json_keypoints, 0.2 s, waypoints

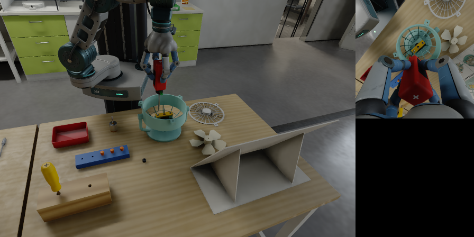R 325 307 281, 0 0 -100, 90 44 0, 35, tips 0 -25 156, 26 0 157, 0 30 157, -29 0 157. Base. Camera 1036 395 654, -78 -1 -62, -7 99 8
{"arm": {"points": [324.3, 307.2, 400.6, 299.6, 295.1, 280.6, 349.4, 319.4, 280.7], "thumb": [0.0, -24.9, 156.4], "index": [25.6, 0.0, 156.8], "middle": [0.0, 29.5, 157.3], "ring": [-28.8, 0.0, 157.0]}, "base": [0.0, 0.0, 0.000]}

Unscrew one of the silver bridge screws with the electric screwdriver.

{"arm": {"points": [325.1, 306.3, 401.0, 307.0, 297.8, 281.0, 343.4, 315.4, 281.1], "thumb": [0.0, -4.2, 145.6], "index": [-6.4, 2.0, 137.8], "middle": [-2.0, -5.5, 137.3], "ring": [5.2, 2.5, 139.1]}, "base": [0.1, 0.0, 0.000]}
